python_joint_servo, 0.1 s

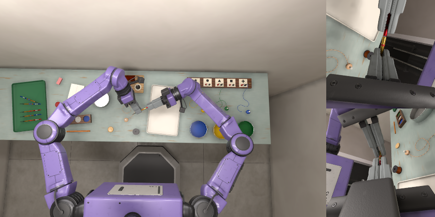R joints 77 41 85 80 142 85 105, 479 -34 158, -41 90 -17, 61 13 -78, 4. L joints 87 26 87 76 99 110 -56, 459 23 153, -59 -41 -69, -69 -19 70, 6. Torso joints 725. Base. Camera 341 -89 1169, 13 -1 -99, 2 -100 1
right.servo_j([1.341, 0.707, 1.487, 1.404, 2.477, 1.479, 1.841])
right.gripper.move(0.004)
left.servo_j([1.523, 0.449, 1.521, 1.318, 1.725, 1.919, -0.986])
left.gripper.move(0.006)
torso.move(0.725)
base.move(0.000, 0.000, 0.000)

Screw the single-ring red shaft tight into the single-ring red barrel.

right.servo_j([1.420, 0.698, 1.371, 1.404, 2.571, 1.464, 2.390])
right.gripper.move(0.000)
left.servo_j([1.522, 0.450, 1.522, 1.318, 1.726, 1.918, -0.987])
left.gripper.move(0.000)
